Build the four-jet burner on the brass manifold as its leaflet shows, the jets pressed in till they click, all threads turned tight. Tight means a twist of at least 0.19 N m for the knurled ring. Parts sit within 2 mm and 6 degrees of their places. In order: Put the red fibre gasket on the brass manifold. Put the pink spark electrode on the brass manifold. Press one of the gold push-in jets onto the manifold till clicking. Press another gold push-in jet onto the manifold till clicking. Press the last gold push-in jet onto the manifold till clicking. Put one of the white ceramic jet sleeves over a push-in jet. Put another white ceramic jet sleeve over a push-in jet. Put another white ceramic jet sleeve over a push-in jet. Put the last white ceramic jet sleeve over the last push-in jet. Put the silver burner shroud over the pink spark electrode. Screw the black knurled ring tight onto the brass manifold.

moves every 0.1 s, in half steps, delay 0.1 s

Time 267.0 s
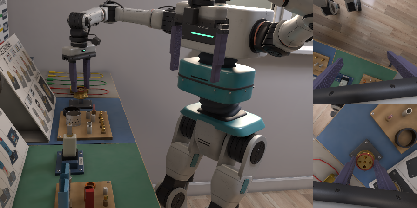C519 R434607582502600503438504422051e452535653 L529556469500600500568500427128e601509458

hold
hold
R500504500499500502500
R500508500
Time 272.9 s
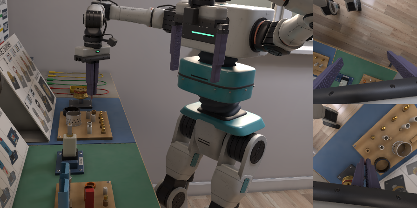C519 R447599561500600499438499421006e447531639 L529556469500600500568500427128e601509458

R448486590
R454500580
R465516558
R478520536
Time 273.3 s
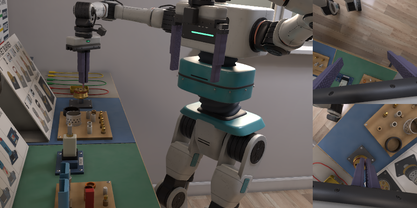C519 R436597579500600499438500421006e453533654 L529556469500600500568500427128e601509458

hold
hold
hold
R500500500
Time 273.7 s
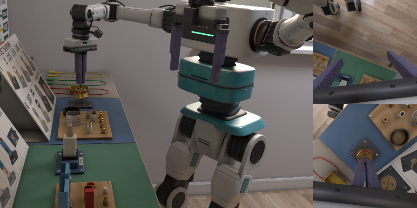C519 R434599582500600500438500421006e453533655 L529556469500600500568500427128e601509458

hold
R500504500
R500510500
R500510500
R500508500
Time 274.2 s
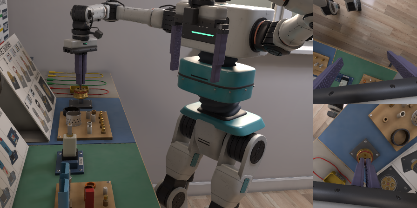C519 R434601582500600500438500421006e453534655 L529556469500600500568500427128e601509458

hold
hold
hold
R500504500
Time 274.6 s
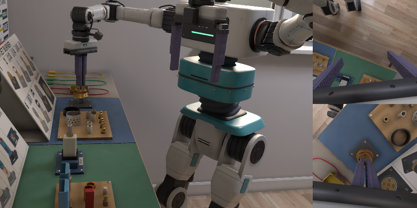C519 R434601582500600500438500421006e453534655 L529556469500600500568500427128e601509458

R500508500
R500510500
R500508500
hold
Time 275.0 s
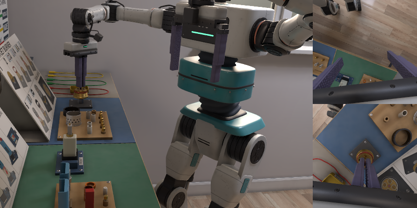C519 R434603582500600500438500421006e453534655 L529556469500600500568500427128e601509458

hold
R500500500500500500510
R500500500500500500508
hold
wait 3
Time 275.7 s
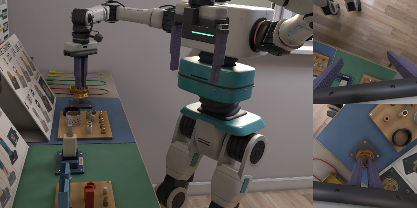C519 R434603582500600500438500421014e453534655 L529556469500600500568500427128e601509458

R498496499
R500478500
R501460498
R504454493e499482495
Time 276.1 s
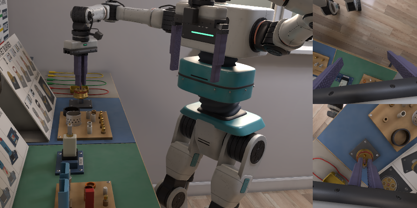C519 R434599582500600500438500421014e453533655 L529556469500600500568500427128e601509458

R511458481
R527472456500498500500
R542490432500496500500
R550504418500494500500
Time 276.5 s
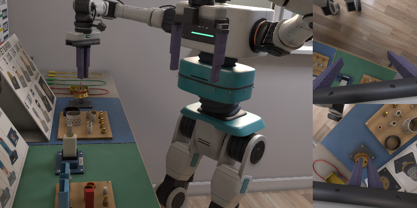C519 R440592573500600500439500421014e450530647 L529556469500600500568500427128e601509458

R552512415500494500500
R554522416500496500500e480492418
R553530417498496499500
R548542421498494499500
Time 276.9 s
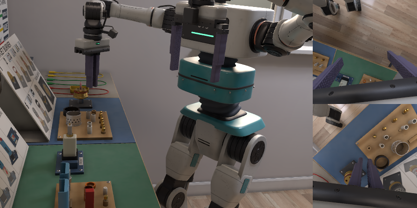C519 R452597554500600500442500418014e445529629 L529556469500600500568500427128e601509458

R542554432
R528556454500496500500
R515548476498496499500
R505528491
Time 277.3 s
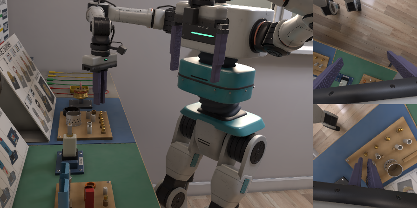C519 R459608543500600501445501416014e445534617 L529556469500600500568500427128e601509458

R501510498
hold
hold
R499510502
R499522502
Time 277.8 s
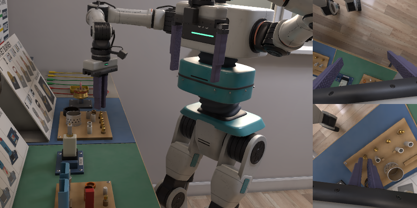C519 R459610543500600500445500416014e445535617 L529556469500600500568500427128e601509458

R499524502
R500518500
hold
R500502500
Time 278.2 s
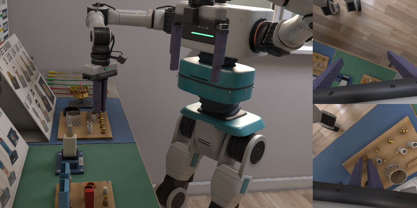C519 R459614543500600500445500416014e445536617 L529556469500600500568500427128e601509458

hold
hold
R500500500500500500486
hold
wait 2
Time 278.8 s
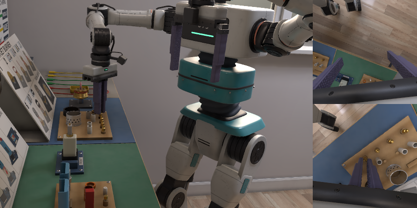C519 R459614543500600500445500416006e445536617 L529556469500600500568500427128e601509458

hold
hold
R500488500
R499466502
R491444515
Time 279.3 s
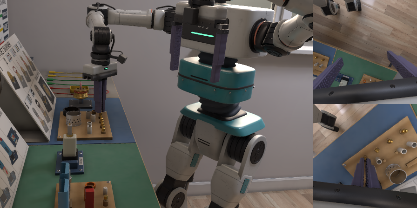C519 R459611544500600500445500416006e445535617 L529556469500600500568500427128e601509458

R476428535
R463428553
R454440568e508474571
R449454576
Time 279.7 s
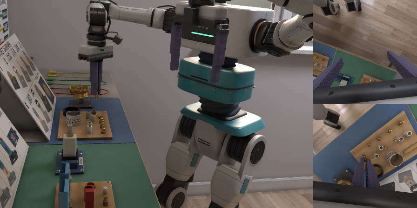C519 R451596554500600499445499416006e446529630 L529556469500600500568500427128e601509458

R446462582
R443468582502500501500
R442474584
R446480582
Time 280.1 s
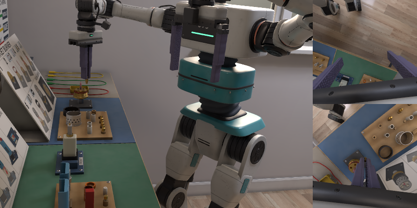C519 R439589573500600499445499416006e450529647 L529556469500600500568500427128e601509458

R450488575
R462506554
R481534528
R495554509
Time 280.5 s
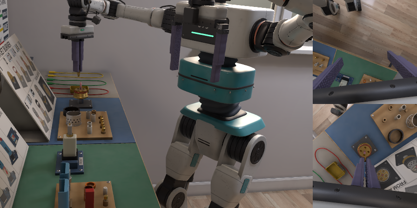C519 R430590585500600500445500416006e454531656 L529556469500600500568500427128e601509458

R499558502
R500544500
R500520500
hold
